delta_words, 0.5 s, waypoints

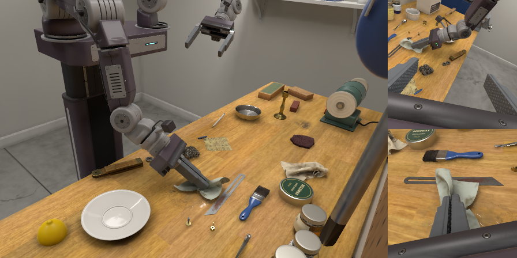R 55 477 560, 78 59 -22, -27 0 -96, 2. L 48 215 951, -39 44 -81, -91 -8 40, 110. Camera 1395, 3 49 87, 100 -6 0

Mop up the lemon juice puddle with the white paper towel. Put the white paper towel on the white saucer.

R left 8 down 1 near 3 tipaway 0 open 1 L right 0 tipaway 0
